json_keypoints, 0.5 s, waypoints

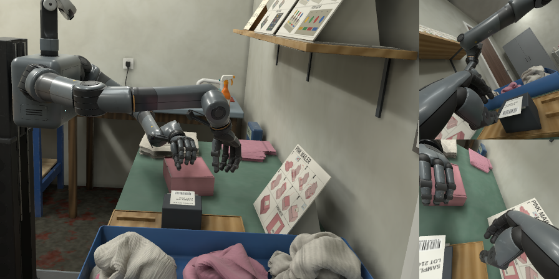R 697 -332 193, -7 -9 -99, 58 81 -12, 25, tips 17 26 123, 25 68 125, 6 68 125, -14 68 121. L 567 -209 156, 15 -71 -69, -36 61 -71, 26, tips 17 -26 123, 25 -68 124, 6 -68 124, -14 -68 121. Base. Camera 636 -1641 626, 1 97 -26, 100 1 8
{"right": {"points": [705.2, -320.9, 311.7, 683.8, -350.3, 195.1, 709.8, -313.8, 189.9], "thumb": [17.1, 26.0, 123.3], "index": [25.4, 67.6, 124.7], "middle": [5.6, 67.8, 124.6], "ring": [-14.5, 68.0, 120.8]}, "left": {"points": [549.1, -124.1, 238.5, 558.3, -195.2, 139.6, 574.7, -223.3, 172.0], "thumb": [16.9, -25.8, 123.3], "index": [25.4, -68.1, 124.4], "middle": [5.6, -68.2, 124.4], "ring": [-14.5, -68.2, 121.1]}, "base": [0.0, 0.0, 0.000]}

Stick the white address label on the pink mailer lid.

{"right": {"points": [705.5, -320.4, 311.5, 683.9, -350.3, 195.0, 710.0, -313.6, 189.6], "thumb": [17.1, 26.5, 123.3], "index": [25.3, 67.8, 124.7], "middle": [5.6, 68.6, 124.7], "ring": [-14.6, 68.0, 120.8]}, "left": {"points": [537.4, -163.6, 182.5, 556.4, -229.7, 81.5, 565.0, -260.9, 114.0], "thumb": [17.0, -25.2, 123.5], "index": [25.2, -67.7, 125.2], "middle": [5.6, -67.6, 124.4], "ring": [-14.3, -68.8, 121.1]}, "base": [0.4, 0.0, 0.000]}
